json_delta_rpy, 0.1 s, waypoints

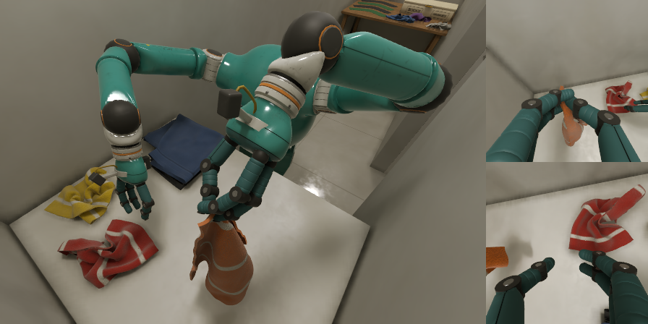R 672 -98 982, 39 17 -90, -13 -96 -24, 36, tips 0 -27 146, 12 26 146, -12 26 146. L 690 155 1234, 77 -19 -61, -36 -92 -16, 0, tips 0 5 144, 12 2 144, -12 -8 147. Base. Camera 802 250 1490, -59 -28 -76, -45 89 2

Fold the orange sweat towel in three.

{"right": {"position": {"x": -3.0, "y": 1.5, "z": 2.1}, "rotation": {"roll": -0.1, "pitch": -0.2, "yaw": 0.0}, "thumb": {"thumb_x": 0.0, "thumb_y": -0.4, "thumb_z": 0.1}, "index": {"index_x": 0.0, "index_y": -0.3, "index_z": -0.1}, "middle": {"middle_x": 0.0, "middle_y": 0.4, "middle_z": -0.2}}, "left": {"position": {"x": -4.2, "y": 0.7, "z": 2.3}, "rotation": {"roll": 0.2, "pitch": 0.1, "yaw": 0.0}, "thumb": {"thumb_x": 0.0, "thumb_y": -23.7, "thumb_z": -15.2}, "index": {"index_x": 0.0, "index_y": 14.0, "index_z": -8.8}, "middle": {"middle_x": 0.0, "middle_y": 23.2, "middle_z": -12.4}}, "base": {"forward": -77.8, "left": 14.0, "turn_left": -0.5}}
